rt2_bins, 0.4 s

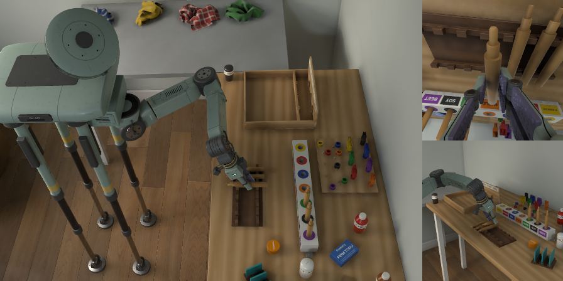R 704 -213 90, 43 -3 -90, -6 100 -7, 19. Base. Camera 718 -1300 1680, -8 63 -77, 100 4 -7

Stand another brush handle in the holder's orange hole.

0 152 129 139 98 165 160 234 128 128 128
